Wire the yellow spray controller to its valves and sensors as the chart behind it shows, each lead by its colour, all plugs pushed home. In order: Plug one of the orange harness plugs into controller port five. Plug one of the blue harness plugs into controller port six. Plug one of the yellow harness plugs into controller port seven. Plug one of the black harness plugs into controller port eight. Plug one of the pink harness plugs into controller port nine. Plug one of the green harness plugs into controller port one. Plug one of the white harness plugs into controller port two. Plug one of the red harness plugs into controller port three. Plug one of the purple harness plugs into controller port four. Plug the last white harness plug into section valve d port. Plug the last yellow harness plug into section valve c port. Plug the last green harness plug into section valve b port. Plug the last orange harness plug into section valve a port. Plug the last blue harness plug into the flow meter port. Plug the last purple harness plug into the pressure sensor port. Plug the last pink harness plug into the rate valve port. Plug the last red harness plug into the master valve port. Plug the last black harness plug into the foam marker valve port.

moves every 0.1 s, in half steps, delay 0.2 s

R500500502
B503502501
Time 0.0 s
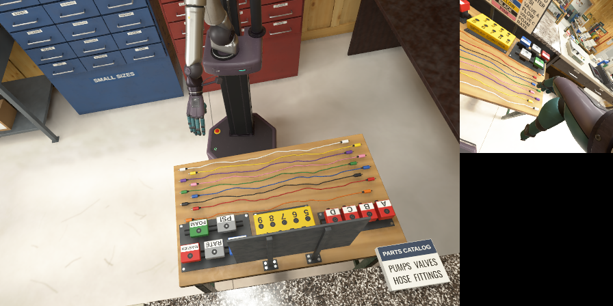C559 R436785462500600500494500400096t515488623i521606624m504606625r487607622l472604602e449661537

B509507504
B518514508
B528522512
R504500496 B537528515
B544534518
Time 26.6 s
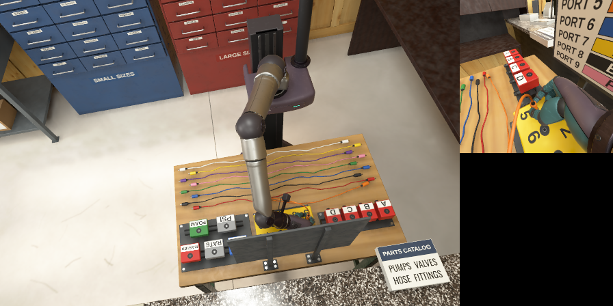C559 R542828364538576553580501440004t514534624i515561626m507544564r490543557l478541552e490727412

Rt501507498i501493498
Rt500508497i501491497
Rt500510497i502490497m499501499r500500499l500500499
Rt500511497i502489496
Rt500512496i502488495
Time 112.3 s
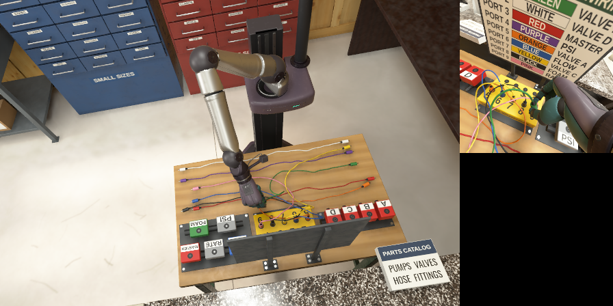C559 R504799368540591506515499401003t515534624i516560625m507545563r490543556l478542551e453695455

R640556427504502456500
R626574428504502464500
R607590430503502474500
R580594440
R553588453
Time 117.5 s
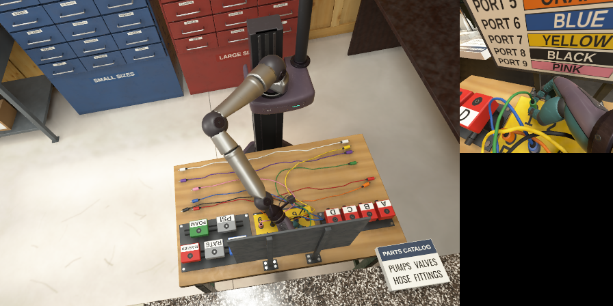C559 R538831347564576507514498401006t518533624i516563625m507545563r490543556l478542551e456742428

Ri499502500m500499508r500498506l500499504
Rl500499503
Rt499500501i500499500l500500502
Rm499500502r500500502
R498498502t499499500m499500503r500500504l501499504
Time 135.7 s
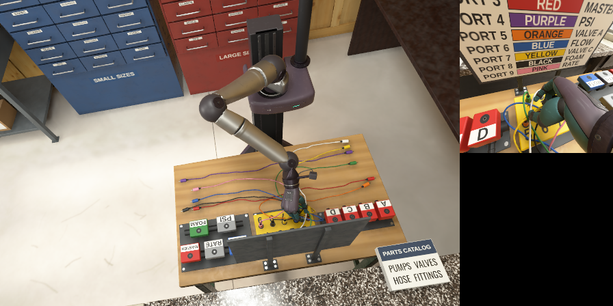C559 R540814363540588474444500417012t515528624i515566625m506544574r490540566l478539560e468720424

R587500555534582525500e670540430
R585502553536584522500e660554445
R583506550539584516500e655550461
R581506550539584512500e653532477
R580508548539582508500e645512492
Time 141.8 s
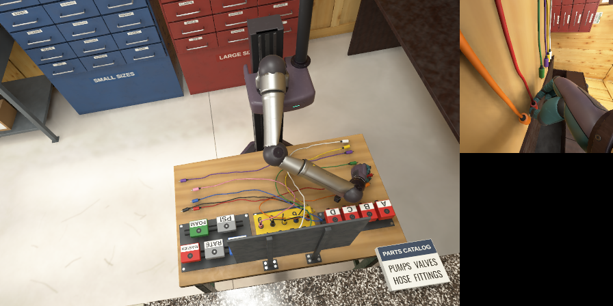C559 R617847417575564517478500598003t515535624i516560625m507544567r491540560l479539554e511780414

R488438497t501511497i502488496m500500497r500501498l500501498
R471396487t501506498i501493498
R450370475t501505499i501494499m500501498r500502499l500501499
R424360458m500501500l500501500
R405366448500496500500t500507498i501492498r499502500
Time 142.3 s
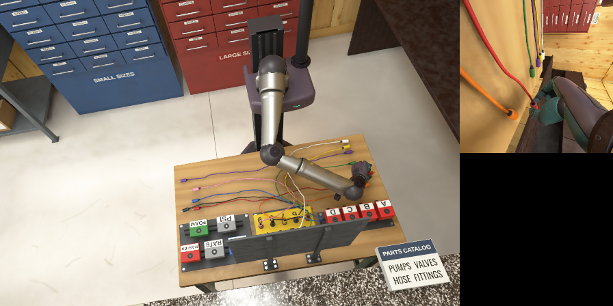C559 R613834415575564516478500598004t515534624i516560625m507544563r491541557l479540552e505773412

R393382439497480508500t501509497i502491497
R390398433494462520500t501510497i502490496r500501499l500501499
R396418432489442529500t502512497i502488496m500500499r500501499
R406430434485428535500t501513496i501487496
R416442439478420536500t502514496
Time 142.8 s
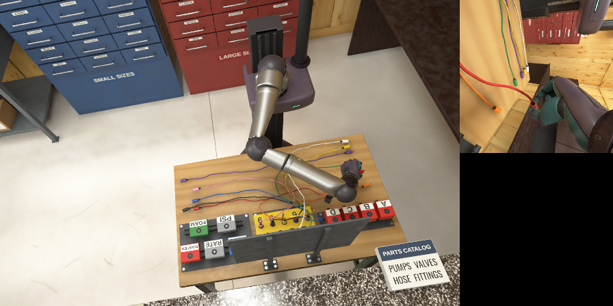C559 R593812403567570525464501593003t515534624i516560625m507545564r490543556l478542551e497756409

R421450444474418538500i502486495e599410492
R425458448468418535500e588396501
R426462453465418531500e578382508
R430466455461418526500e562366520
R430470457460416522500e551362529
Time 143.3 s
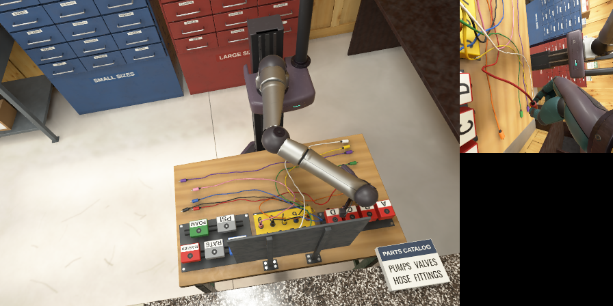C559 R576803392530588537420502560003t515534624i516560625m507545563r490543556l478542551e513737407

R430476457458416518500e538356542
R428480459456416514500e517364548
R426482459455418508500e489380547
R424486460455418504500
R422490460454418497500
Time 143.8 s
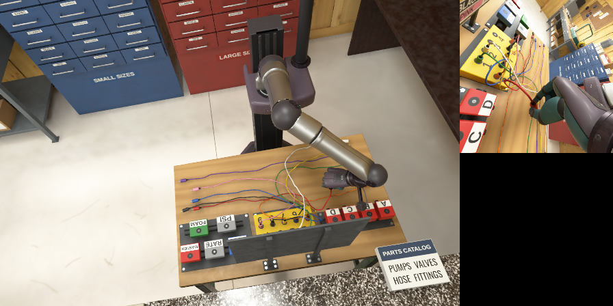C559 R561799383503598519400501507003t515534624i516560625m507545563r490543556l478542551e519710415

R424494460457418492500
R422496460457418486500
R422498458460418482500
R420502458462418476500
R420506456465418472500
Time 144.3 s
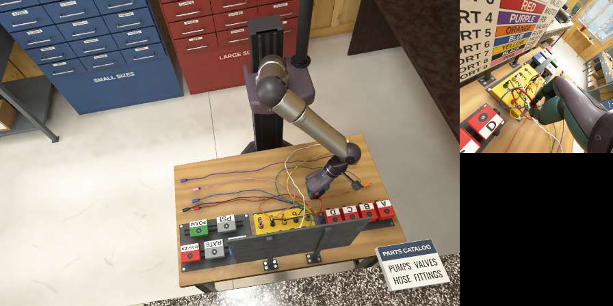C559 R546798373506599490412500453003t515534624i516560625m507545563r490543556l478542551e504693425

R418512454469418467500e360488559
R416518452471418465500e340522555
R417526448478418462500e318564548
R415532441480418458500
R414542433484418456500
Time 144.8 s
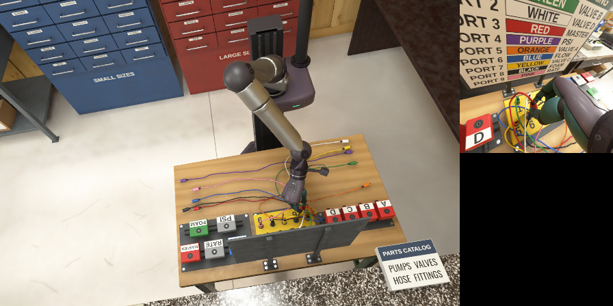C559 R531801362535592481451500413003t515534624i516560625m507545563r490543556l478542551e476691436

R411554427488420455500
R417572424492426457500
R427588424496436463500
R450592439499456474500
R470586455
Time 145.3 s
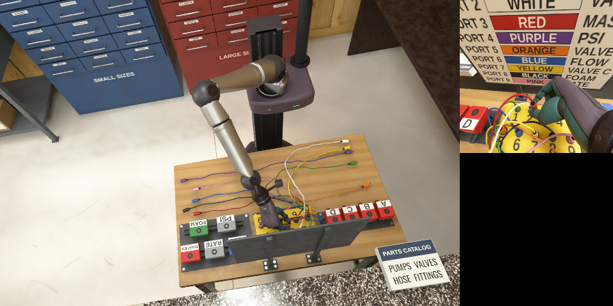C559 R517811349565576503504500400003t515534624i516560625m507545563r490543556l478542551e451720438

R488566477
R495548489
R498528498
Rt501509497i502491497
R502504500t501506498i501495498
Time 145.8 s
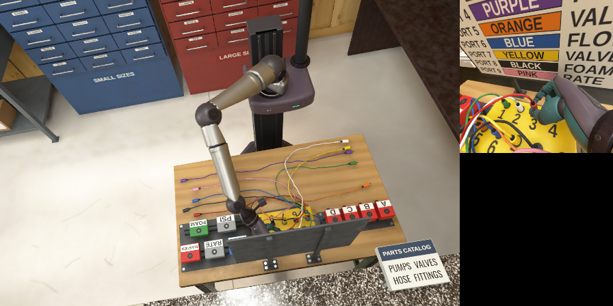C559 R513824343569572510514500401003t515534624i516560625m507545563r490543556l478542551e451736433

Rm500500501r500500501l501499501
Rm500500502r500499501
hold
hold
hold
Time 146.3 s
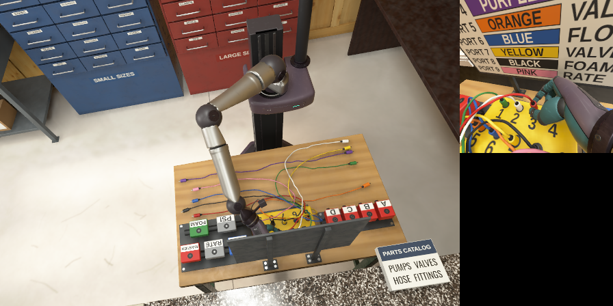C559 R513825343569572509514500401004t515534624i516561625m507545564r490542557l479541552e451737433

hold
hold
hold
hold
hold
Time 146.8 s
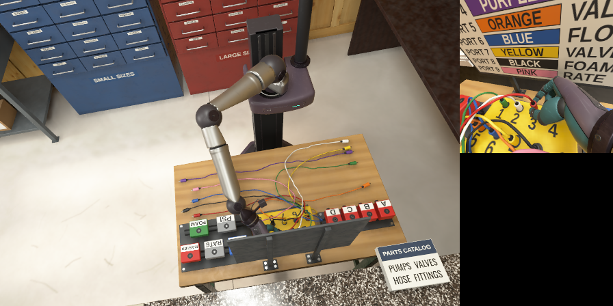C559 R513825343569572509513500401004t515534624i516561625m507545565r490542557l479541552e451737433

R500504502500500498500
R500510502
R500514502
R502512502
R502512504
R502510504
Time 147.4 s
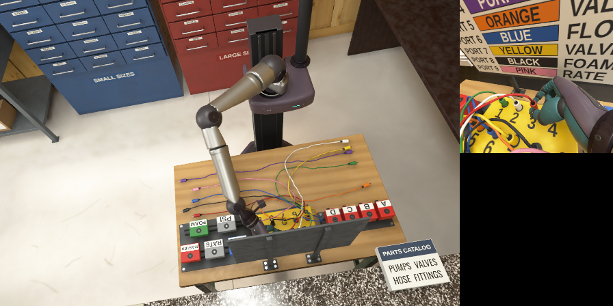C559 R513827343570571509513500401004t515534624i516561625m507545565r490542557l479541552e451739432

R500510504
R500508502
hold
R502504502t500507498i501492498
Rt500508498i501491498m500500499
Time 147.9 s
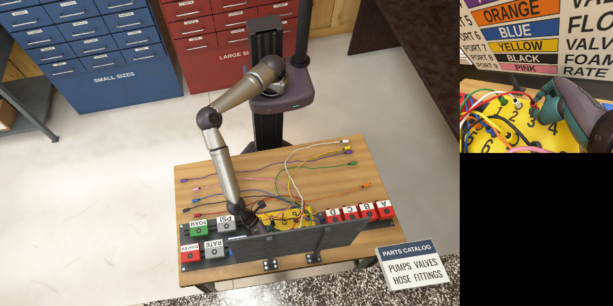C559 R513829343570571509513500401004t516534624i516561625m507545565r490542557l479541552e451740432

Rt499510497i501490497r500501499
Rt500511496i502488496l500501499
Rt500513496i502487496
R502504504t501521492i503480492
R502508504t502529487i505472487
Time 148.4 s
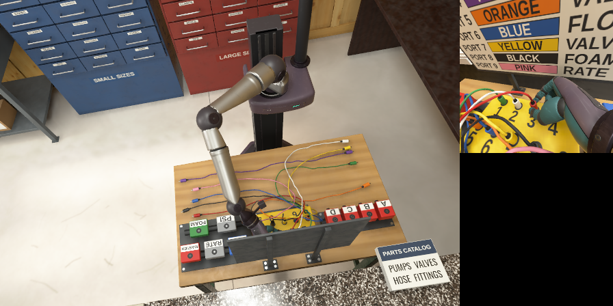C559 R513829343570571509513500401003t516534624i516560625m507545564r490543557l478542551e451741432

R500512504
R500514504i506471486m500500499
R499518506
R501518506
R501520506502498500500
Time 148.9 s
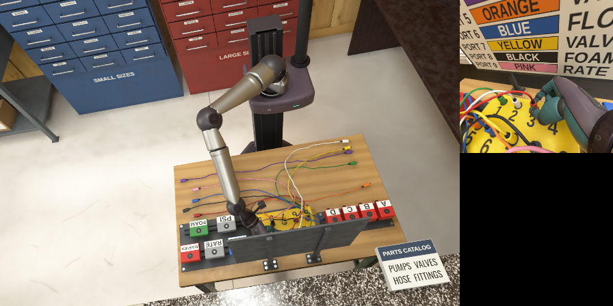C559 R513830343570571509513500401002t516536623i516560625m507545563r490543556l478542551e451742432

R501522506
R501524506
hold
hold
hold
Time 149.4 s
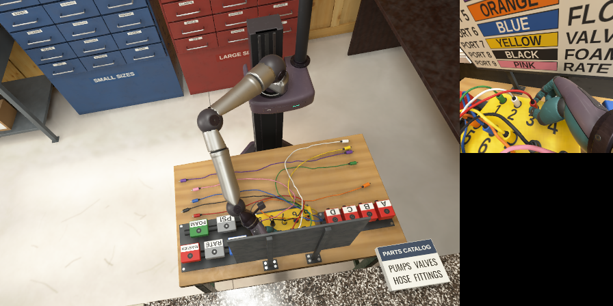C559 R513831343570571510514500401002t517536623i516560625m507545563r490543556l478542551e451743432

R501508506t500514495i503485495
R502500504t499500500i500499500
R502496504t500498500i500502500
R502494504t500496500i499504500
Rt499494500i499506500m500500502r500499502l500499501
Rt499493500i499506499m500497504r500498504l500500503
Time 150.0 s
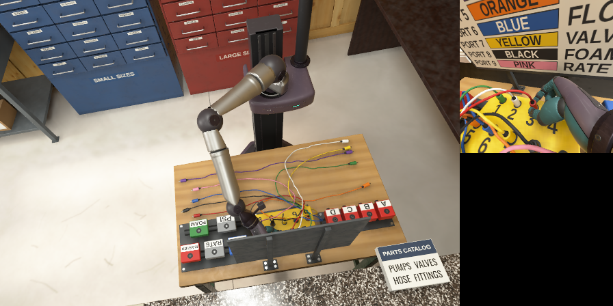C559 R513831343570571510514500401006t517533624i516562625m507545563r490543556l478542551e452742432

Rt498495501i499503500m499499507l500499503
Rm499500506r500497504l501498506
Rm499500506r500498504
Ri500499500m500500505l500500503
R494494501t500502500i500498500r500501504l500500502
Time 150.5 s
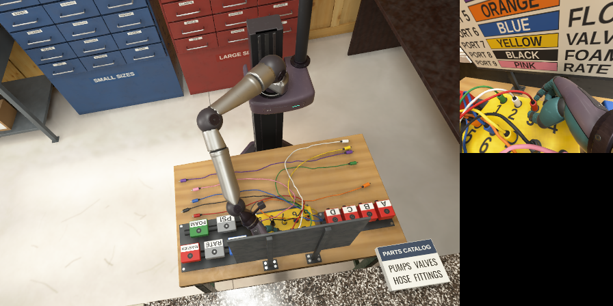C559 R513831343570571510514500401015t515526625i515568626m506543570r490539562l479540557e451742432

R482486498
R464472496
R446456495l500499501
R445444503500504502500
R460436518500510504500
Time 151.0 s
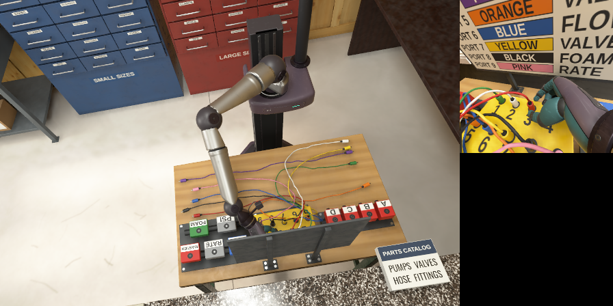C559 R509827343570571510514500401012t515528625i515566626m506543574r490540566l479539559e451739433

R492440541499524510500
R526448567498542518500
R550460583501560526500
R565470593505572533500
R569478593508580537500e524432502
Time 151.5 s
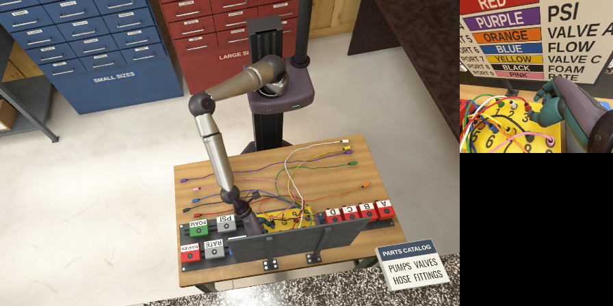C559 R507817350565576497495500400012t515528625i515566626m506543574r490540566l478539560e445725443

R569486591512582537500e558440461
R570490585516584538500e592448425
R567492579521584534500e620456403
R565492575525586533500e637472395
R565494571529586529500e643492397
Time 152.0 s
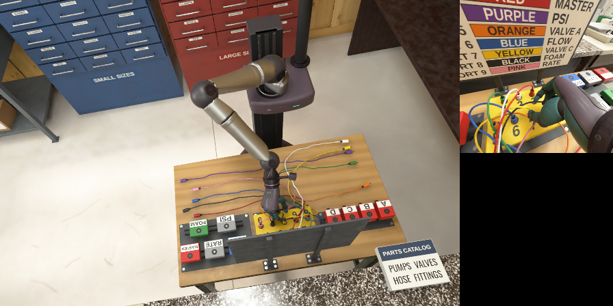C559 R519814365536590475442501418012t515528625i515566626m506543574r490540566l478539560e456713436

R564496567533586527500e640512405
R564498563536586522500
R564500561538586518500
R564500561539586512500
R563502558541584508500
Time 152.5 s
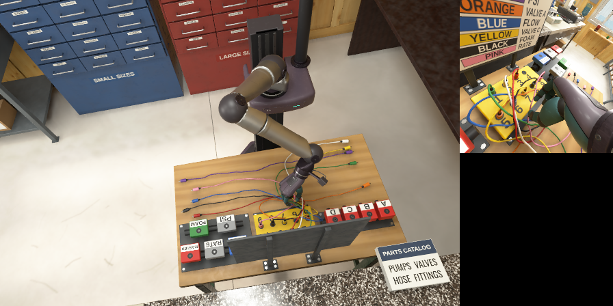C559 R530814378507598483406501465012t515528625i515566626m506543574r490540566l478539560e481714419

R561502556542584502500
R559504556540586498500e561542472
R557506554539586492500e540546478
R557506556537588488500e514556483
R555508556538586484500e491566487
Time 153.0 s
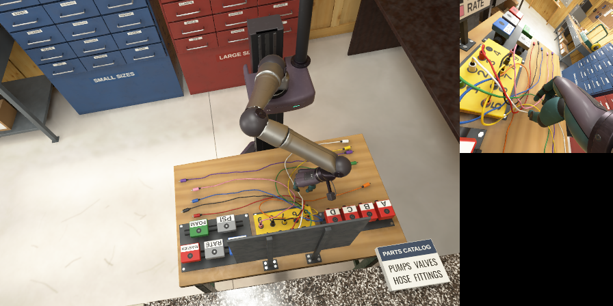C559 R541814391502600508403500522012t515528625i515566626m506543574r490540566l478539560e495722412

R555510558536588479500e468564495
R554510562533586475500e452562501
R556512566529588471500
R557514570525588468500
R561516574521588466500
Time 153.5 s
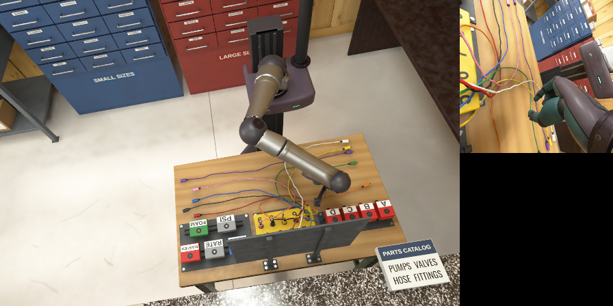C559 R553816403525594524431500572012t515528625i515566626m506543574r490540566l478539560e489734411

R568518583518588464500
R579520592514582463500
R596524606509562471500
R611528617504540480500
R620534624
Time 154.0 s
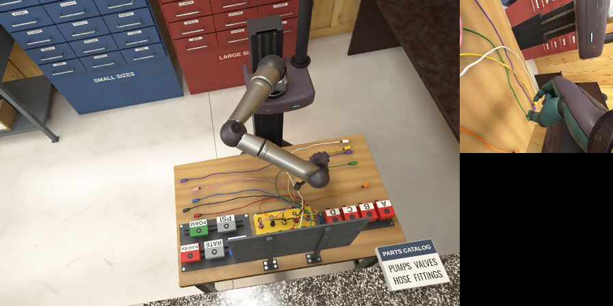C559 R567819420555583511479500598012t515528625i515566626m506543574r490540566l478539560e471744417

R622542625501510494500
R615552618
R602560605
R579564580
R553560553
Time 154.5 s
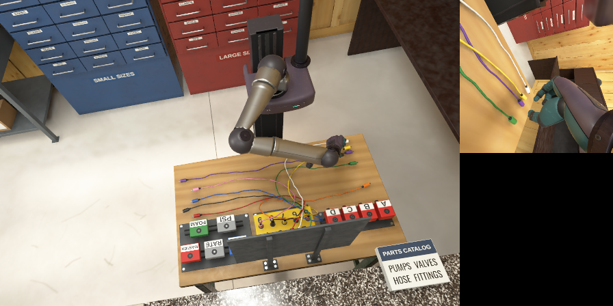C559 R590827443559580507488500599012t515528625i515566626m506543574r490540566l478539560e484751412

R529542529
hold
hold
hold
hold
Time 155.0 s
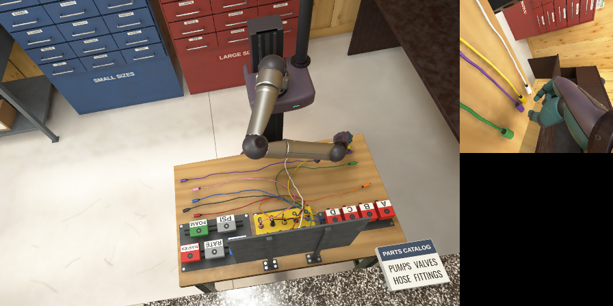C559 R597835450560580507488500599012t515528625i515566626m506543574r490540566l478539560e492757410

hold
hold
R498500500
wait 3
R503516492501498488500
R508536485504498476500
R510548483506496464500
R507548487506498462500
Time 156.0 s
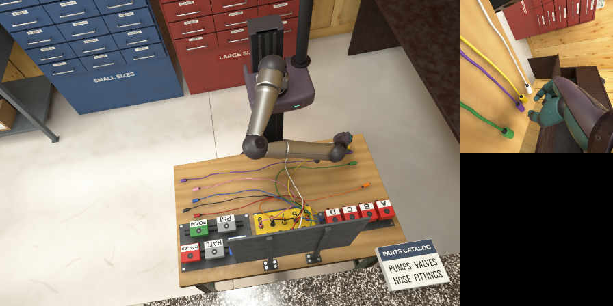C559 R598836449562578507488500599012t515528625i515566626m506543574r490540566l478539560e491761411

R503536494503498472500
R500524498
R500516498
R500512496
R500510496
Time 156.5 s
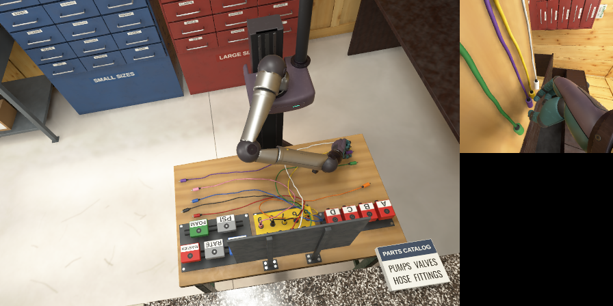C559 R599844447576565510486500599012t515528625i515566626m506543574r490540566l478539560e485776417

R498510496
R498512496
R500512498500500500500i501497499
R500510498
R500506500
